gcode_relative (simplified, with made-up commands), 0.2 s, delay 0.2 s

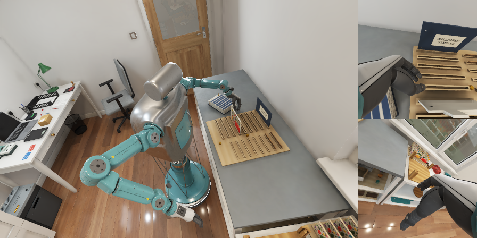R 323 -467 163, 0 0 -100, 100 0 0, 96, tips 15 -12 123, 21 106 124, 4 106 125. L 402 432 90, 23 -68 -70, -58 -67 47, 18, tips 15 -31 124, 21 -63 125, 4 -64 125. Base. Camera 549 -661 1076, -40 61 -68, 91 37 -20

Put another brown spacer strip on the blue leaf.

T2 G91 G1 X35.3 Y-28.8 Z-3.9 A5.9 B0.1 C-4.0 S17.9
